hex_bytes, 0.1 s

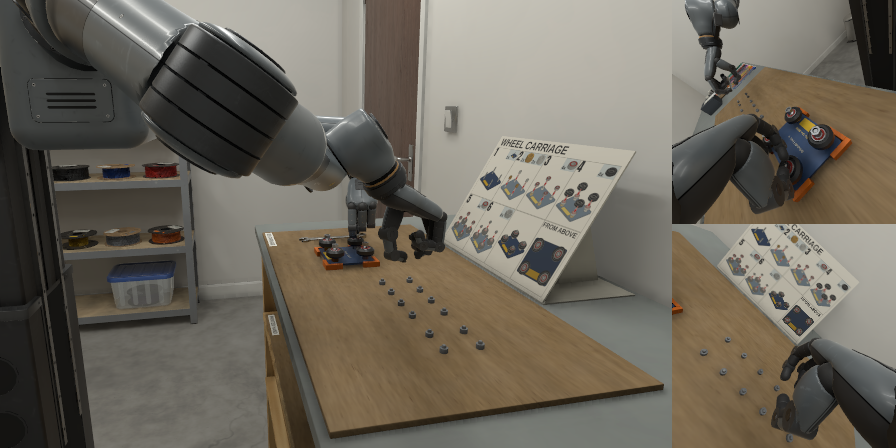R 122 244 764, 0 100 0, 93 0 38, 8, tips 17 29 108, 25 64 109, 6 43 75, -13 40 66. L 46 294 1105, 1 100 1, -2 -1 100, 1, tips 17 -34 107, 25 -57 109, 6 -45 64, -14 -43 57. Base. Camera 1243, 0 23 97, 100 0 0

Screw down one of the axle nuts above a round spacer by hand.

800800800800800800E918008008008008008008008008008008008008007F57FA8017F39C8FFF7F982380D8067EA80E800800800800800800800800800
